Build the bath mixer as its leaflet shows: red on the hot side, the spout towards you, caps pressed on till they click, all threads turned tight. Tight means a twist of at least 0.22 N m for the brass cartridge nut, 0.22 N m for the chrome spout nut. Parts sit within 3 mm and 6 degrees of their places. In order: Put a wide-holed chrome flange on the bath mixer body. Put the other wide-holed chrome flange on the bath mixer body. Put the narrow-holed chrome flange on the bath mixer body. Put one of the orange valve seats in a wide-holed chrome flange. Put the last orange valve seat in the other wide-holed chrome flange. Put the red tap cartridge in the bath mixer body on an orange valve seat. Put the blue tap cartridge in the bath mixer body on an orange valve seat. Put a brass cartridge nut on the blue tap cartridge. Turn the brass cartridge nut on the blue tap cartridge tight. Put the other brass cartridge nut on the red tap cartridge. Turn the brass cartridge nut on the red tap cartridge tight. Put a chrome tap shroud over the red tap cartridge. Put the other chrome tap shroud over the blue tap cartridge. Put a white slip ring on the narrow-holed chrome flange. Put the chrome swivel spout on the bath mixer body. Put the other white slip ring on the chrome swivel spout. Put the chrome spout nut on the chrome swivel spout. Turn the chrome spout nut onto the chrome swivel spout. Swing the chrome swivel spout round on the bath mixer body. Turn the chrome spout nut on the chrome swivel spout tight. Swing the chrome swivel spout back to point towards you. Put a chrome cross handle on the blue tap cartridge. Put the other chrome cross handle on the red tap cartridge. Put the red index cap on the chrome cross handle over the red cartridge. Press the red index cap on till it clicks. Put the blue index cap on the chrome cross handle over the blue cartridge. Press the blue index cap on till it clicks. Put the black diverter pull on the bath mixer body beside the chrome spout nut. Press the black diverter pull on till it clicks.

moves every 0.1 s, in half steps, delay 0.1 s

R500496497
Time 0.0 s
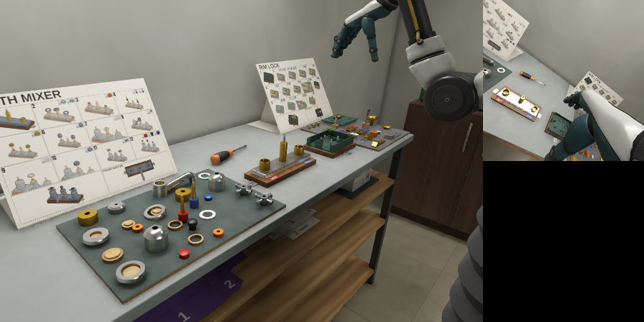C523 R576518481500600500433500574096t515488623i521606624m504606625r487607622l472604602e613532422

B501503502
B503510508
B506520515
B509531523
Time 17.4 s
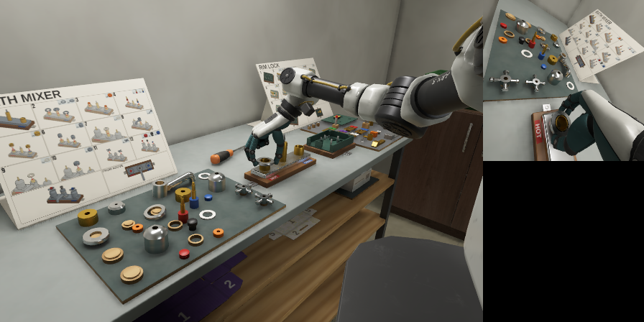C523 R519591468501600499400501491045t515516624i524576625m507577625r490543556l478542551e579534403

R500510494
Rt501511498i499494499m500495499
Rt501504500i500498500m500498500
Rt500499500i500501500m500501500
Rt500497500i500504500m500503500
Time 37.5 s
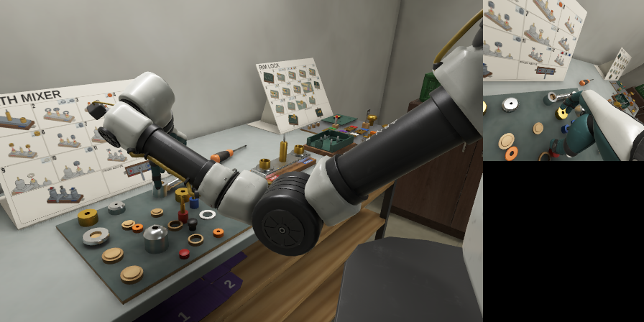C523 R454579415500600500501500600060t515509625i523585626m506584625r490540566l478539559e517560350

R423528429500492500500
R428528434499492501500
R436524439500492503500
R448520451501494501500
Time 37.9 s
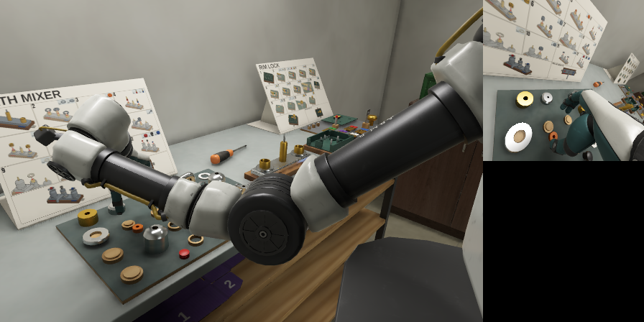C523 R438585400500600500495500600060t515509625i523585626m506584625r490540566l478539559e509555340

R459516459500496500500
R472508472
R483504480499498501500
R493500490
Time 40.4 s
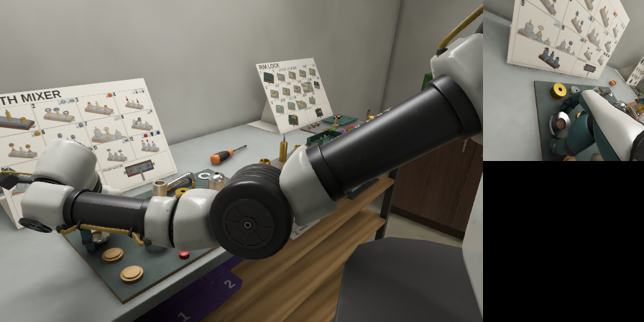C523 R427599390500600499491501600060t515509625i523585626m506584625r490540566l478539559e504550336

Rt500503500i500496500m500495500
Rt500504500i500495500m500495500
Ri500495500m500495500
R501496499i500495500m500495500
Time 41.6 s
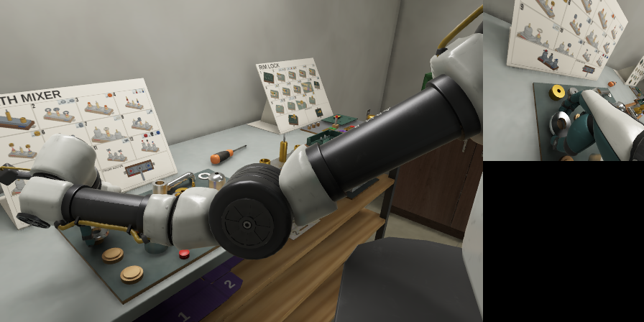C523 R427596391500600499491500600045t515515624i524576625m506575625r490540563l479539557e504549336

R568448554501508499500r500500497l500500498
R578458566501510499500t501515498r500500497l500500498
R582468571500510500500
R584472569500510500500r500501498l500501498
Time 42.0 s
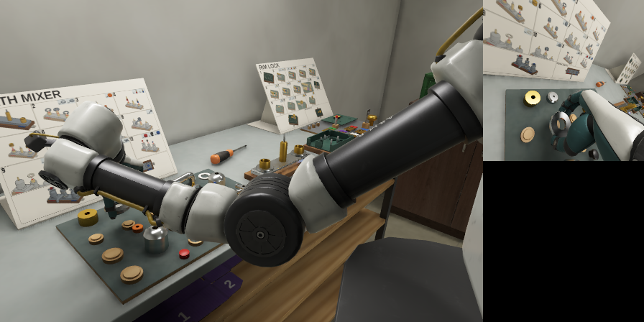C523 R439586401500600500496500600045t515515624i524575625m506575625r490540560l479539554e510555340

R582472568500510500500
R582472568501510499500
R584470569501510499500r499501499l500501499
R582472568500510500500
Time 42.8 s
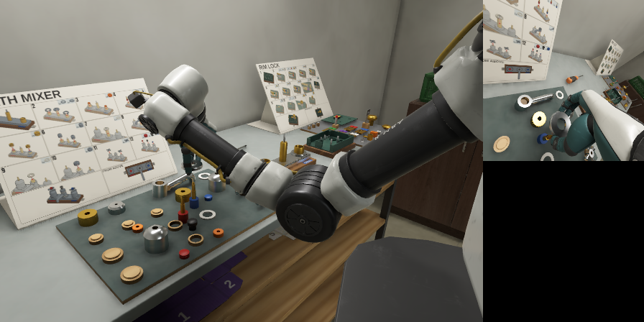C523 R474576431500600500510500599045t516515624i524575625m506575625r490541557l478541551e530563364

R584472569500510500500
R584472569500510500500
R582472568500508500500
R584472569501510499500
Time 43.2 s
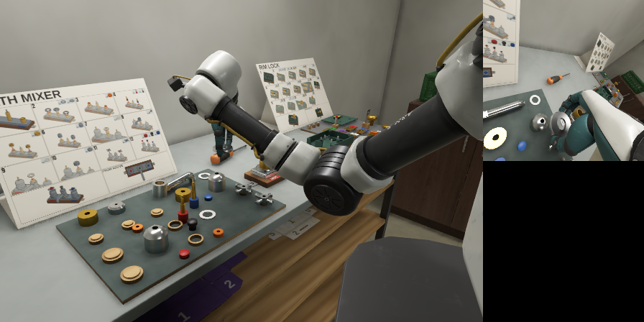C523 R491571447500600500517500599045t516515624i524575625m506575625r490542556l478542551e544560379

R582472568503510500500
R584472569501510501500
R584472569500510500500
R584472569500510500500
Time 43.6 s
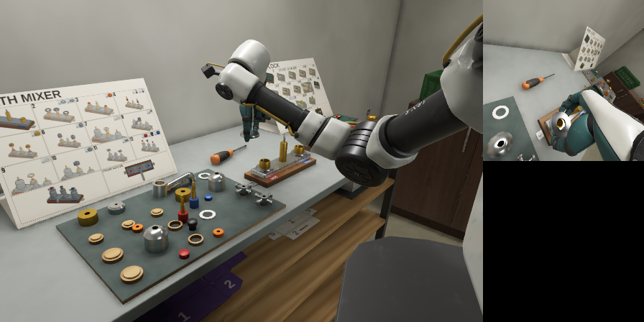C523 R509566462500600500524500597045t516515624i524575625m506575625r490542556l478542551e561551392

R579474565500510500500
R575476561501510499500
R565482554501508499500
R552490541501506501500
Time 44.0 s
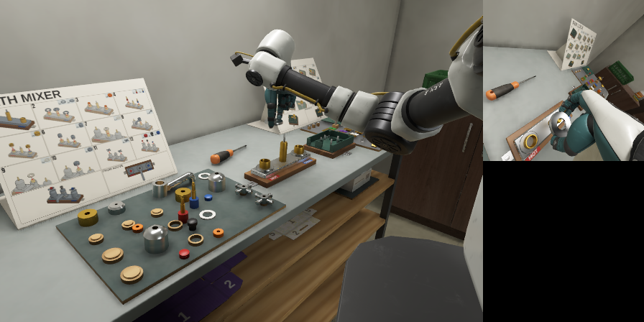C523 R526561477500600500531500595045t516515624i524575625m506575625r490542556l478542551e575539401

R535502527
R517512511
R503512500
R499504496
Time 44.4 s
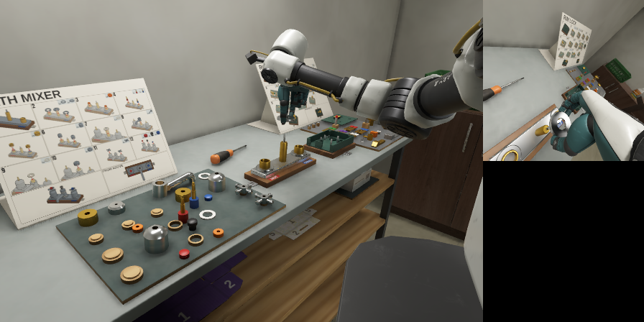C523 R534562483499600500534500594045t516515624i524575625m506575625r490542556l478542551e581534403

hold
R501496496
hold
hold
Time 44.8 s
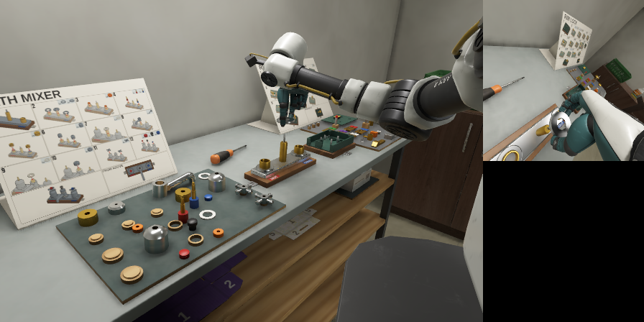C523 R533563483500600500534500594045t516515624i524575625m506575625r490542556l478542551e581535402

hold
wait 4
R500516497
R500536497
R500542497
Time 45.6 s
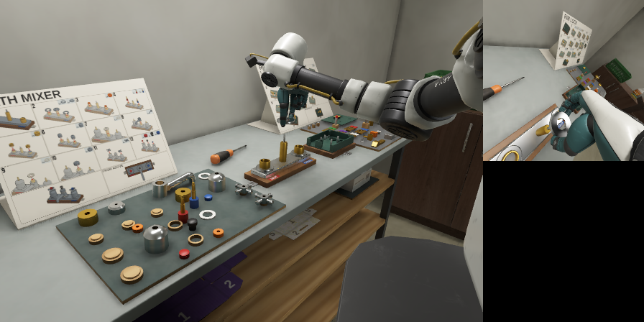C523 R533564483500600500534500594045t516515624i524575625m506575625r490542556l478542551e581535402

R501534499
R501524499
R501518496
R500518497
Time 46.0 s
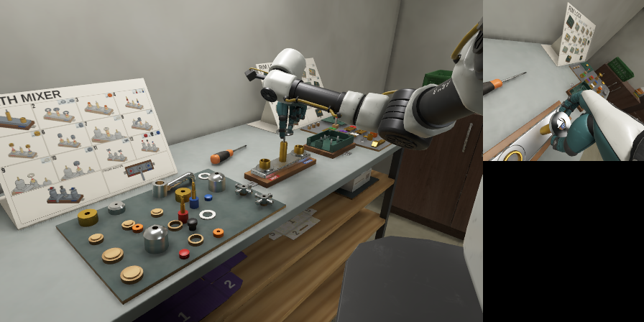C523 R534573484500600500534500594045t516515624i524575625m506575625r490542556l478542551e580539400

R500520497
R500522497
R501522496
R501520496
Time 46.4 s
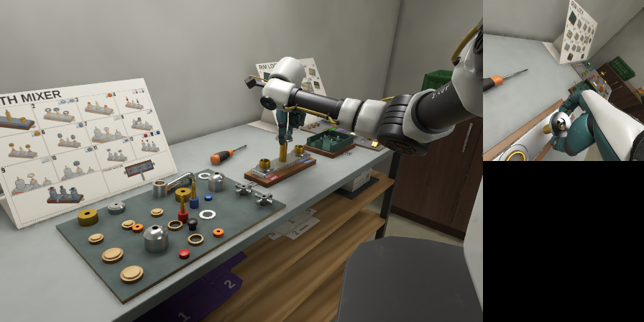C523 R533578484500600500534500594045t516515624i524575625m506575625r490542556l478542551e579541399

R500518497
R500524497
R500530497
R501534499
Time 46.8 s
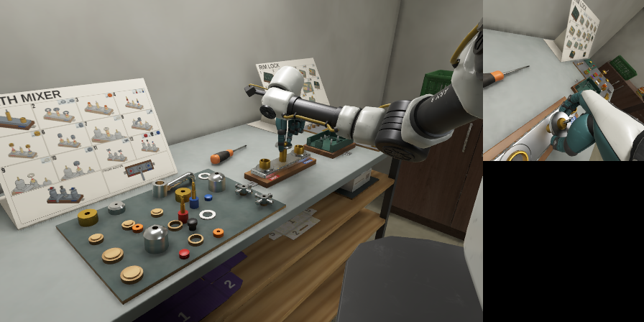C523 R533584483500600500534500594045t516515624i524575625m506575625r490542556l478542551e578544398

R500534497
R500528497
R501522496
R501510496
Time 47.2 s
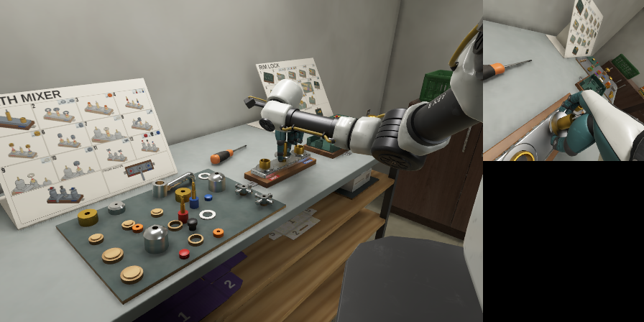C523 R533591484500600500534500594045t516515624i524575625m506575625r490542556l478542551e576548395

Rt500511499i499494499m500494499r500501500
Rt500504500i500498500m500498500
Rt500499500i500501500m500501500r500499500
Rt500497500i500503500m500503500r500499500
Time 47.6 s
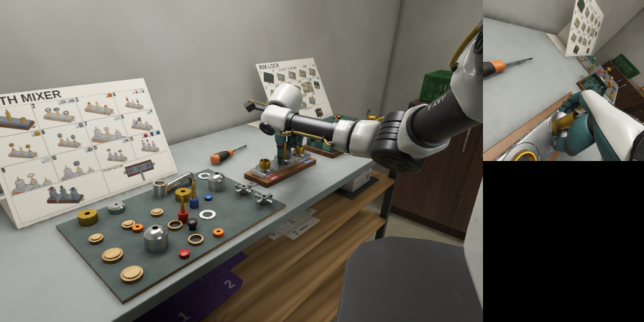C523 R533593483500600500534500594046t515514625i524575625m506575625r490542556l478542551e576548395

Rt500497500i500504500m500504500
hold
Rt500498500
Rm500502500
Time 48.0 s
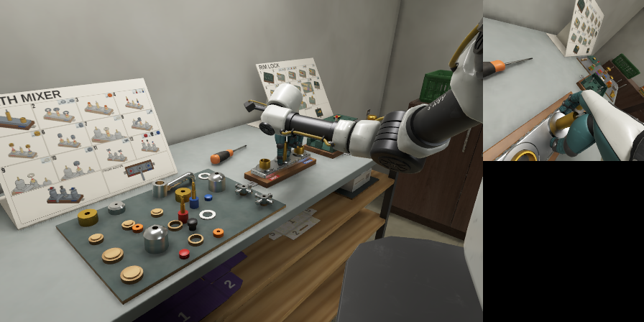C523 R533593483500600500534500594053t515511625i524579626m506578625r490542556l478542551e576548395

Ri500501500
Rm500502500
hold
Ri500501500
hold
R501494499
R501472499i500501500
R500444497t500501500i500501500m500501500r500500501l500499501
R500412497t500502500r500498503
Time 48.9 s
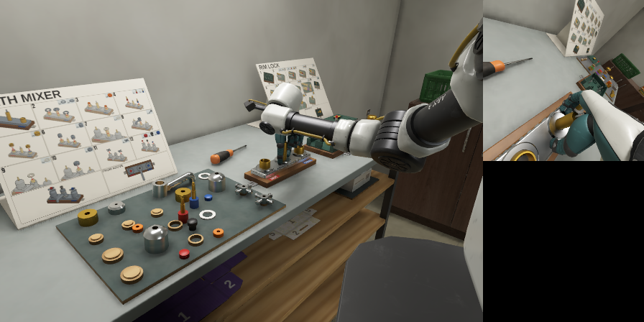C523 R534592483500600500534500594055t515510625i524580625m506580625r490542556l478542551e577548395

R494396492t500506500i500494500m500494500r500499510l501497509
R474404472t500512500i500489500m500489500l501498508
R452428449499498499500t499508500i500493500m500493500
R432462432t500505499i500498499m500499499r500500501l500500501
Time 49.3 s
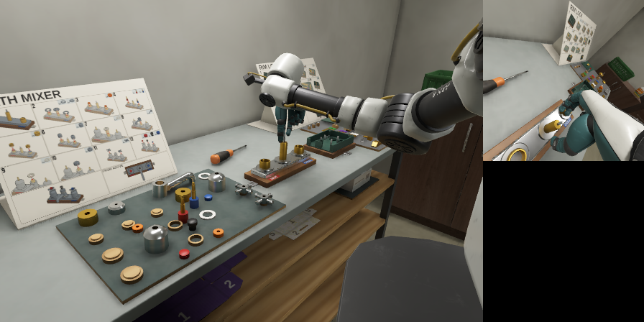C523 R531573481499600501534500594045t515516625i524575626m506575625r490540565l479539558e579540400

R421490424500498500500t500503500i500498500m500498500l500500501
R416506420500498500500t500501500i500498500m500499500
R419508420t500505499i499496500m500496500r500500499l500500499
R418508418500496500500t500502500i500499500m500498500r500500501l501500500
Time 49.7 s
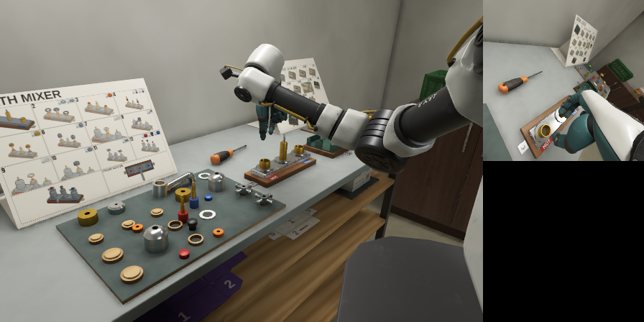C523 R516569466500600501532499595035t515522624i524571625m506571625r490540566l478539560e567550394

R419510420t500505500i500498500r500501500l500500499
R421510421t500498500i500501500m500501500r500500501l500500501
R421510421500498500500t500499500m500500501
R419510420i500501500
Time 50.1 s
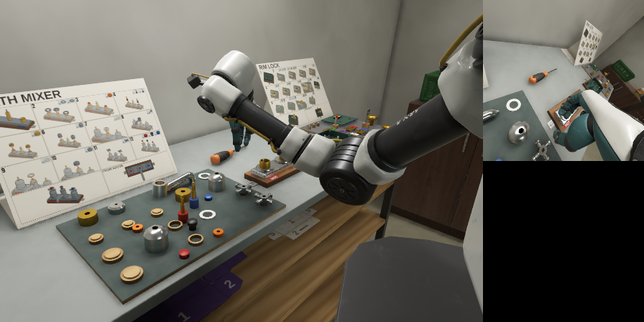C523 R498572450500600501531499595029t515525624i524569625m506570625r490540566l478539559e548559382

R419510420499496499500
R419510420
R419512420499498501500
R421516421500498503500
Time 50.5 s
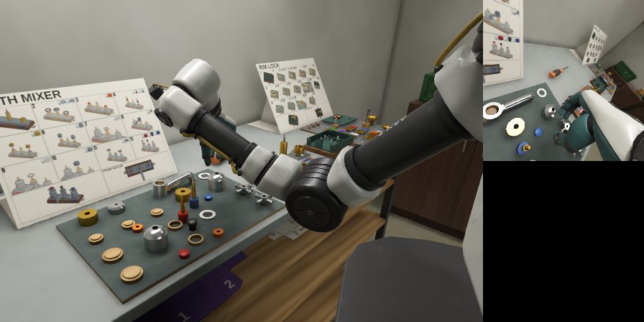C523 R481574433501600500529500596031t515523624i524570625m506570626r490540566l478539560e531562366

R422522422
R422530422500498500500
R426534424500496500500
R432536429
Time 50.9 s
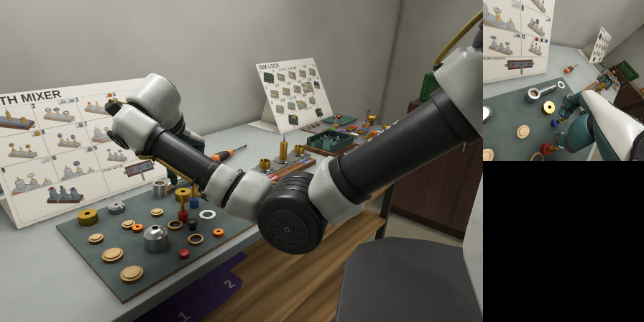C523 R464580417500600500527500596031t515523624i524570625m506570626r490540566l478539560e519561351

R439536436
R448530448500498500500
R459524459
R473516470
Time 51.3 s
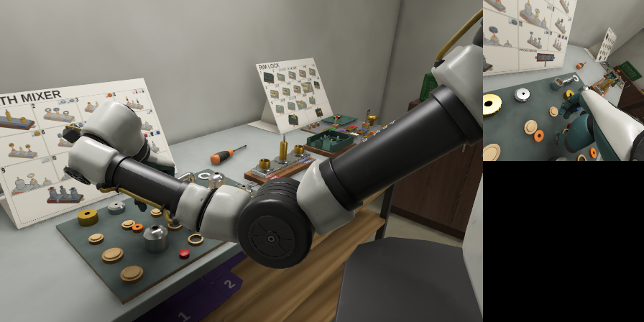C523 R450588404500600500526500597031t515523624i524570625m506570626r490540566l478539560e512558341

R483508480
R493502490
hold
hold
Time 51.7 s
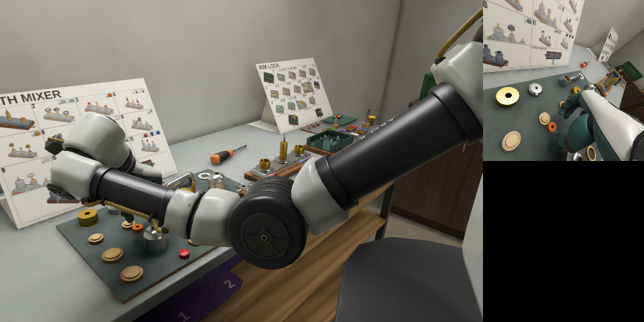C523 R445591399500600500525500597031t515523624i524570625m506570626r490540566l478539560e510556339

hold
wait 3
R500510497
R499522496
R499530496
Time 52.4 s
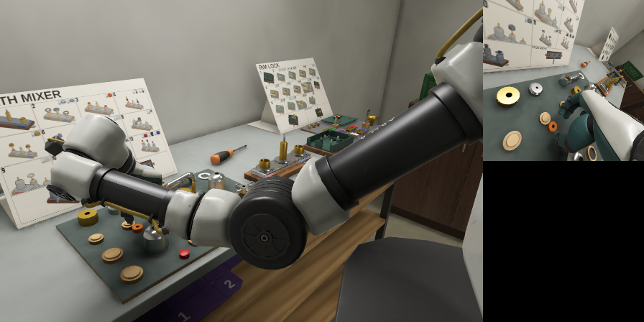C523 R445592399500600500525500597031t515523624i524570625m506570626r490540566l478539560e510556339

R500530497
R501524499
R501514499
R500504497
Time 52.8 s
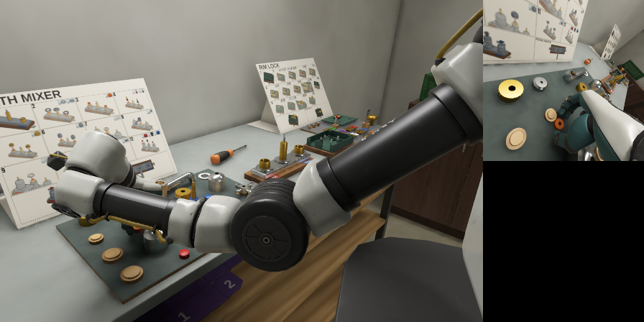C523 R445599399500600500525500597031t515523624i524570625m506570626r490540566l478539560e511557339

hold
hold
Rt500504500i500495500m500494499
hold
Rt500504500i500495500m500494499
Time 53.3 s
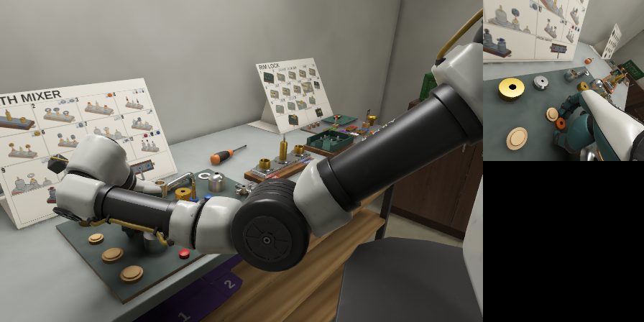C523 R445600399500600500525500597030t515524624i524569625m506569626r490540566l478539560e511557339

Rt500504500m500495500
Rt500504500i500501500
Rt500504500i500501500m500496500
Rt500502499i500497499m500499499r500500499l501500499
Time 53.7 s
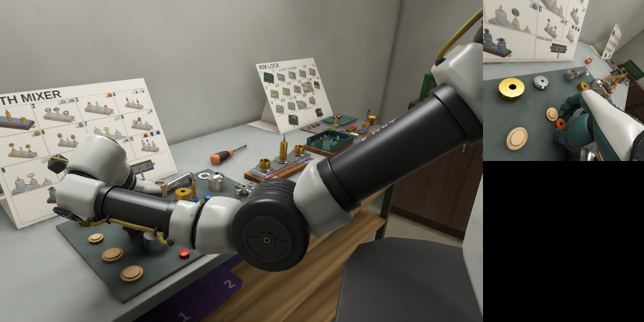C523 R445600399500600500525500597020t515528624i524566626m506562625r490540566l478539560e511557339

R501498499t500504499i500495499m500498499r500500497l501500497
R501484499t500503499i500496499m500499499
R501460499m500498499r500500497l500500497
R514440511i500499500r500501498l500501498
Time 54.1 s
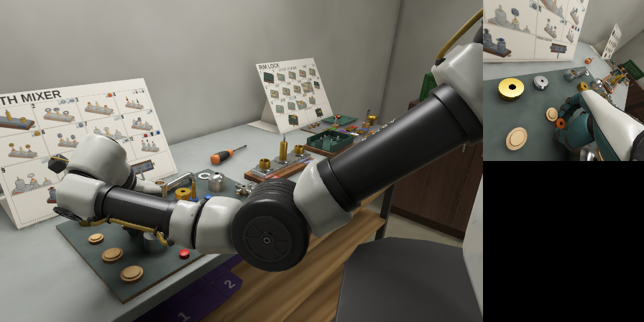C523 R445599399500600500525500597018t516529624i524563625m506562625r490540564l479539558e511557339

R538432532500502500500r500501498
R562440554500504500500
R572450566500506500500
R578458572500506500500
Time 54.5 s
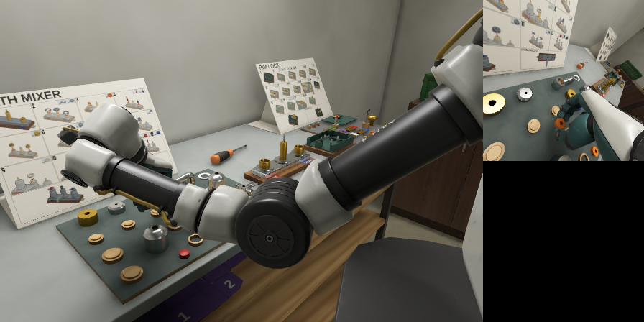C523 R452586406500600500527500596018t516529624i524563625m507562625r490541562l479540556e513558343

R578460572500506500500
R578464572501506499500
R578470572501506499500
R579474573500506500500
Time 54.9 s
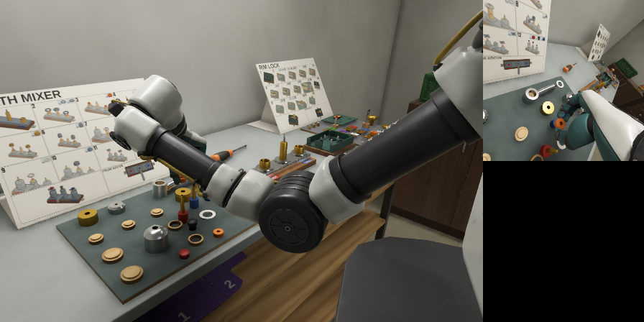C523 R468579422500600500531500595018t516529624i524563625m507562625r490541562l479540556e522561356

R582478573500506500500
R581480575501506499500
R581482575501506499500
R582480576500506500500
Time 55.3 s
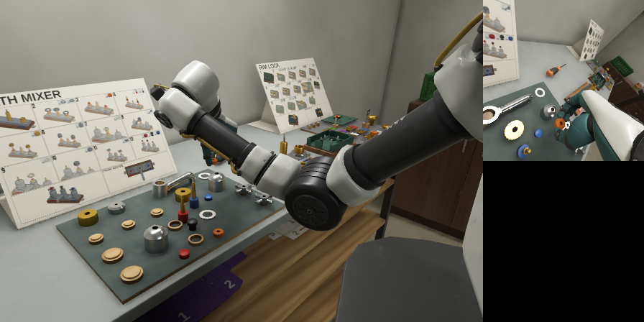C523 R485575438500600500535500594018t516529624i524563625m507562625r490541562l479540556e535561370

R581482575500506500500
R581482575500506500500
R581482575500506500500
R584482575500506500500
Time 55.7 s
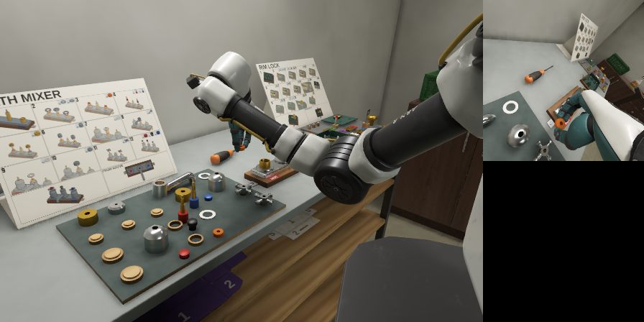C523 R502572455500600500539500592018t516529624i524563625m507562625r490541562l479540556e550557385

R584484575501506499500
R581488575503506500500
R581492575501506501500
R581498575500506500500
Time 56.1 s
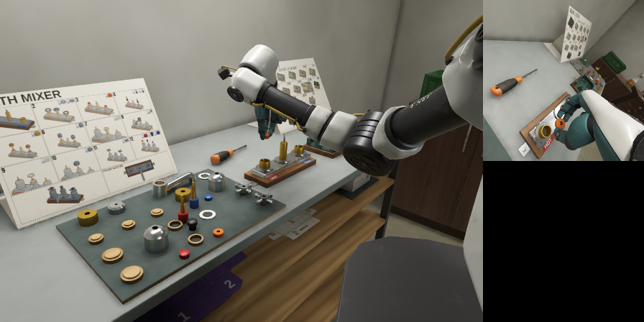C523 R520570471500600500543500590018t516529624i524563625m507562625r490541562l479540556e565548395

R581504575500506500500
R578508572503506500500
R575510566503506500500
R564512555501506499500t499504499i500499500m500497499r500501499l500500499
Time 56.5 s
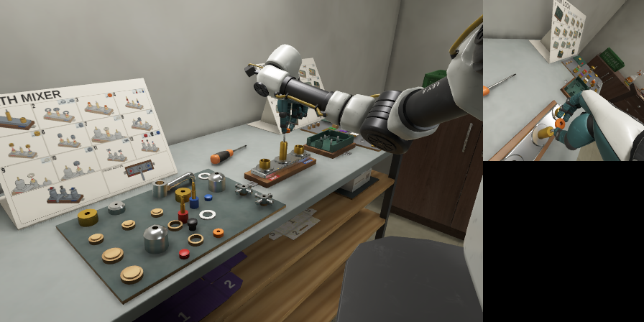C523 R537571488500600500547501588018t516529624i524563625m507562625r490541562l479540556e573539401

R548516542r500501498
R530520527m500496499l500501498
R511520508t500504499i500499500
R503514497
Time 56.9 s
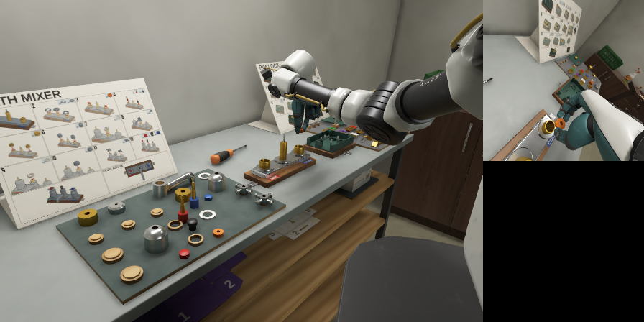C523 R548575498500600499549500587017t515530624i524562625m507562625r490542560l479540554e570536402

R500506494t500503500m499497499
Rl500499501
hold
Rt500504499i500499500m500496499r499500501
